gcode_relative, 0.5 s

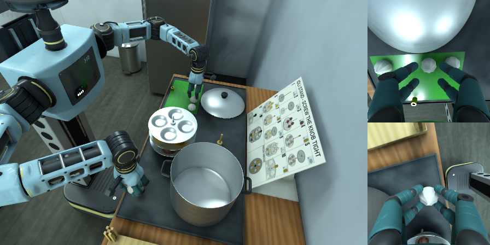R 417 -273 888, 0 0 -100, -98 18 0, 19, tips 19 -18 131, 19 18 131, -19 18 130, -19 -18 131. L 496 292 865, 0 0 -100, 0 -100 0, 38, tips 19 27 131, 19 -28 131, -19 -27 131, -19 27 131. Base. Camera 630 -539 1556, -14 66 -74, 96 27 5

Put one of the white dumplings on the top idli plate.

T1 G91 G1 X20.2 Y115.0 Z66.4 A0.0 B0.0 C0.0 S2.5
T1 M100 (thumb) 0.1 0.7 -1.0
T1 M100 (index) 0.0 -1.2 -0.4
T1 M100 (middle) 0.0 -2.1 -0.9
T1 M100 (ring) 0.0 2.2 -0.5
T2 G91 G1 X0.0 Y0.0 Z0.0 A0.0 B0.0 C0.0 S37.7
